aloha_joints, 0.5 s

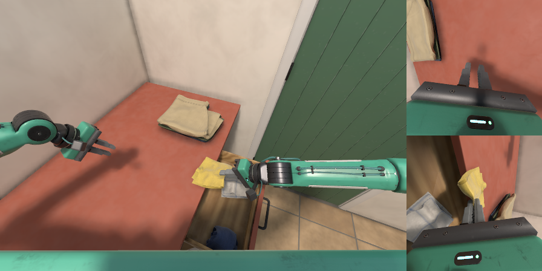R joints 68 56 -107 127 31 -19 -58, 446 -80 868, 31 75 -59, 23 54 81, 3. L joints 89 84 -99 125 90 -52 -92, 485 339 973, 31 -39 -87, -68 55 -49, 17. Torso joints 655. Base. Head 0 48. Camera 133 1 1444, 67 0 -75, 0 -100 0
[1.554, 1.470, -1.732, 2.184, 1.574, -0.913, -1.603, 0.15, 1.193, 0.979, -1.862, 2.214, 0.533, -0.339, -1.006, 0.02, 0.655, 0.000, 0.000, 0.000, -0.001, 0.839]

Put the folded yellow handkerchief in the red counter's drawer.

[1.554, 1.470, -1.732, 2.185, 1.574, -0.913, -1.603, 0.15, 1.448, 0.931, -1.989, 2.296, 0.796, -0.548, -1.060, 0.00, 0.655, 0.000, 0.000, 0.000, -0.003, 0.839]
